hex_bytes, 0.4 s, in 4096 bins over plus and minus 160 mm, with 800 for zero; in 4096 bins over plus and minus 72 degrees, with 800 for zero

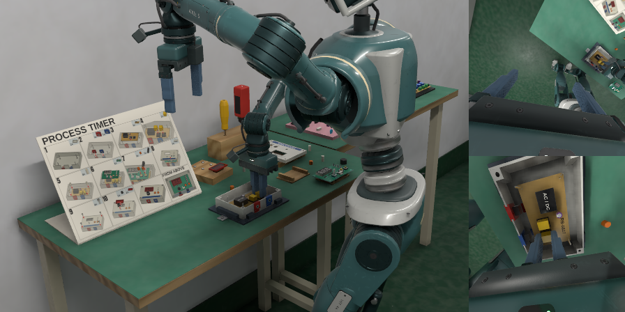R 38 782 1603, 1 100 0, -71 0 71, 18. L -122 379 1238, 0 100 0, 40 0 92, 110. Base. Camera 818, -2 38 92, 100 4 0

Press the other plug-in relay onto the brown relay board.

8117E68007FE80882BFFF800800800800800800000800800800
